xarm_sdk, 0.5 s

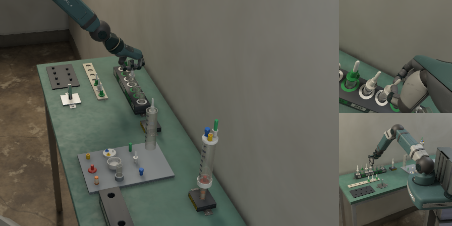R 384 -629 96, 18 -2 -98, 23 -97 6, 0, tips 17 36 106, 19 54 108, 6 45 63. Base. Camera -1209 -820 980, 83 2 -56, 6 -100 6
arm.set_servo_cartesian([383.5, -629.1, 96.0, 176.7, -10.0, 13.8])
arm.set_gripper_position(0)
arm.move_thumb(17.5, 36.3, 106.3)
arm.move_index(18.7, 54.3, 108.3)
arm.move_middle(6.3, 45.1, 63.2)
base.move(0.0, 0.0, 0.0)

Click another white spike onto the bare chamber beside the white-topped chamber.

arm.set_servo_cartesian([382.8, -628.2, 84.7, 176.6, -10.0, 13.8])
arm.move_thumb(18.8, 41.0, 104.4)
arm.move_index(19.5, 48.4, 105.0)
base.move(0.2, 0.0, 0.0)
